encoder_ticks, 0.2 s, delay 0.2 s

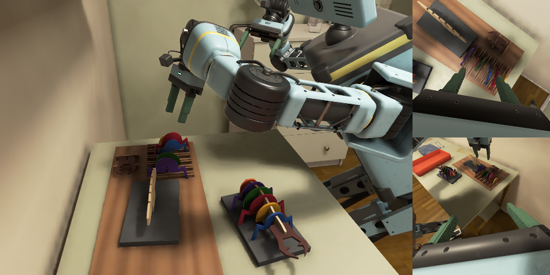R joints 89 57 -7 138 -72 85 0, 382 -185 268, 32 73 -60, 94 -31 13, 110. L joints 140 35 -88 99 83 -103 -78, 577 203 176, 27 23 -93, 65 -76 0, 68. Torso joints 269. Base. Camera 369 927 519, 15 -86 -49, -98 -17 1
3060,2693,1966,3621,1230,3016,2048,110,3643,2444,1045,3172,2992,874,1158,68,269,0,0,2048

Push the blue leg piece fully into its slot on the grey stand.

3060,2693,1966,3622,1230,3015,2048,110,3589,2378,1033,3098,2956,924,1133,16,269,0,0,2048
